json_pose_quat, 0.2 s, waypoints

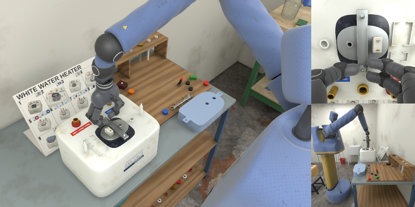R 665 93 239, 1 0 -100, 0 100 0, 13, tips 0 -18 158, 15 17 160, -15 17 160. Base. Camera -12 527 1113, 50 -52 -70, -67 -74 7
{"arm": {"position": [0.665, 0.093, 0.239], "rotation": [0.005, 0.001, 1.000, 0.001], "gripper": 0.013, "thumb": [0.000, -0.018, 0.158], "index": [0.015, 0.017, 0.160], "middle": [-0.015, 0.017, 0.160]}, "base": [0.000, 0.000, 0.000]}

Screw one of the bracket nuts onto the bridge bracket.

{"arm": {"position": [0.666, 0.089, 0.240], "rotation": [0.004, -0.211, 0.977, 0.003], "index": [0.015, 0.017, 0.159], "middle": [-0.015, 0.017, 0.161]}}
